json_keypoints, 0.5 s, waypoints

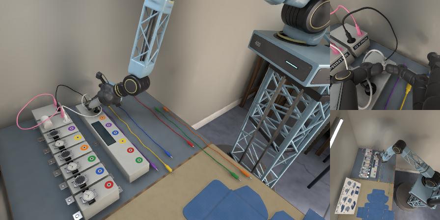R 889 -113 66, 71 -42 -57, -52 -86 -1, 4, tips 0 -16 159, 30 106 171, 0 11 160, -30 106 171. Base. Camera 756 662 612, -22 -76 -61, -97 21 9
{"arm": {"points": [804.1, -62.6, 134.0, 894.9, -103.0, 65.9, 882.7, -123.3, 65.7], "thumb": [0.0, -16.2, 159.1], "index": [30.3, 105.9, 170.5], "middle": [0.0, 10.8, 160.4], "ring": [-30.3, 105.5, 170.8]}, "base": [0.0, 0.0, 0.000]}

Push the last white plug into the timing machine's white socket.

{"arm": {"points": [806.2, -63.9, 148.4, 899.7, -99.8, 80.1, 882.1, -129.1, 79.9], "thumb": [0.0, -20.5, 157.9], "index": [30.3, 123.6, 157.1], "middle": [0.0, 17.4, 160.4], "ring": [-30.3, 124.8, 157.3]}, "base": [-0.2, 0.0, 0.000]}
